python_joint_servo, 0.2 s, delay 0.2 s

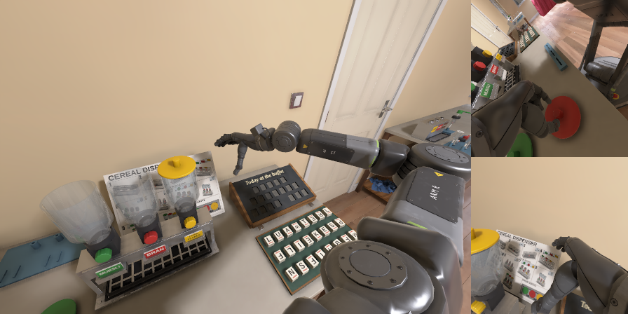R joints 61 95 -59 116 -93 28 -137, 463 -370 346, 35 49 -80, 94 -19 30, 96, tips 15 -22 117, 21 116 118, 4 116 119, -13 117 116, -28 112 97. L joints 54 60 -77 99 107 -63 -79, 354 227 61, 0 0 -100, 26 97 0, 23, tips 16 -20 124, 15 -74 125, 7 -43 74, -10 -40 66, -22 -39 59. Torso joints 344. Base. Head -41 32. Camera 63 -60 676, 63 -56 -54, -66 -75 1
right.servo_j([1.065, 1.659, -1.024, 2.024, -1.629, 0.490, -2.387])
right.gripper.move(0.096)
right.move_thumb(0.015, -0.022, 0.117)
right.move_index(0.021, 0.116, 0.118)
right.move_middle(0.004, 0.116, 0.119)
right.move_ring(-0.013, 0.117, 0.116)
right.move_little(-0.028, 0.112, 0.097)
left.servo_j([0.948, 1.049, -1.338, 1.734, 1.870, -1.097, -1.383])
left.gripper.move(0.023)
left.move_thumb(0.016, -0.020, 0.124)
left.move_index(0.015, -0.074, 0.125)
left.move_middle(0.007, -0.043, 0.074)
left.move_ring(-0.010, -0.040, 0.066)
left.move_little(-0.022, -0.039, 0.059)
torso.move(0.344)
base.move(0.000, 0.000, 0.000)
head.move(-0.723, 0.565)

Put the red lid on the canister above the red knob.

right.move_index(0.021, 0.117, 0.117)
right.move_middle(0.004, 0.117, 0.119)
right.move_little(-0.028, 0.114, 0.095)
left.servo_j([0.947, 1.043, -1.338, 1.726, 1.870, -1.097, -1.385])
left.move_little(-0.021, -0.039, 0.059)
head.move(-0.722, 0.565)
